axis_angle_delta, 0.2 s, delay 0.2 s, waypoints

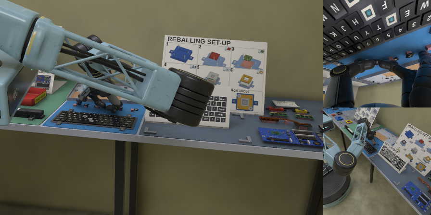R 362 549 9, 22 42 -88, -75 65 13, 9, tips 0 -18 158, 30 114 165, 0 14 160, -30 114 165. Camera 330 -729 501, 18 92 -35, 98 -17 6

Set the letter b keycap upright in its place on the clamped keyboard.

position: -0.1 0.0 0.2; rotation: -0.84 0.47 0.28 0.6; gripper: 0.0; thumb: 0.0 0.3 -0.1; index: 0.0 -0.8 0.5; middle: 0.0 -0.4 -0.2; ring: 0.0 -0.8 0.5
